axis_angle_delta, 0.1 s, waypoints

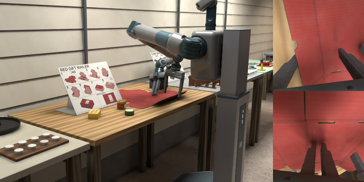R 475 -53 21, -17 63 -76, -97 0 23, 12. L 326 -43 45, 13 0 -99, 99 0 13, 103. Base. Camera -749 1944 534, 56 -80 -21, -82 -57 0

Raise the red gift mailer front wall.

right position: -0.4 0.1 -1.4; rotation: -0.64 0.64 0.43 1.4; gripper: 1.3
left position: 2.1 0.0 3.0; rotation: -0.04 -1.00 0.03 3.8; gripper: 9.3
base: 0.0 0.0 0.0
